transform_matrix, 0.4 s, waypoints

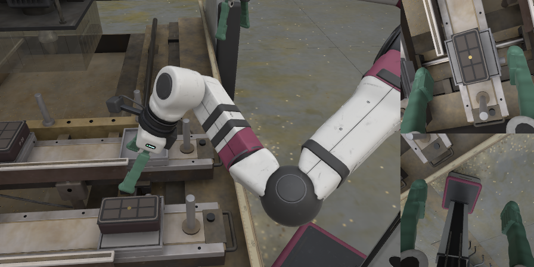R 523 64 503, 0 0 -100, 0 -100 0, 100. L 432 525 380, 36 35 -87, 70 -72 0, 100. Camera 38 764 840, 50 -58 -65, -75 -66 0
right matrix: 1.000 0.000 0.000 0.523 0.000 -1.000 0.000 0.064 0.000 0.000 -1.000 0.503; gripper: 0.100
left matrix: 0.623 0.695 0.358 0.432 0.603 -0.719 0.346 0.525 0.498 0.000 -0.867 0.380; gripper: 0.100

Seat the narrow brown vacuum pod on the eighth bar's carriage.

right matrix: 1.000 0.000 0.000 0.523 0.000 -1.000 0.000 0.064 0.000 0.000 -1.000 0.460
left matrix: 0.623 0.695 0.358 0.432 0.603 -0.719 0.346 0.525 0.498 0.000 -0.867 0.337
